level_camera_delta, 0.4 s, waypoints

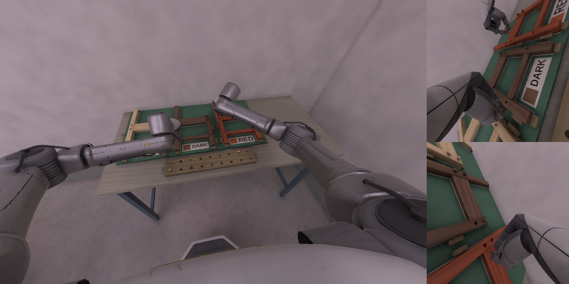R 51 549 691, 25 95 17, -59 1 81, 1, tips 17 38 134, 17 62 135, 7 49 68, -12 46 60. L -206 553 498, -30 95 9, -30 0 -95, 0, tips 17 -39 134, 18 -59 136, 7 -48 68, -11 -46 60. Base. Camera 638, 0 77 64, 100 0 0

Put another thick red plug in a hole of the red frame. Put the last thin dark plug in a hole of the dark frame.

R492503558501510500499t500507498i501493498m500500500r500500500 L483506516500495501501t501492498i502508497m500501500r500501501 B500500500
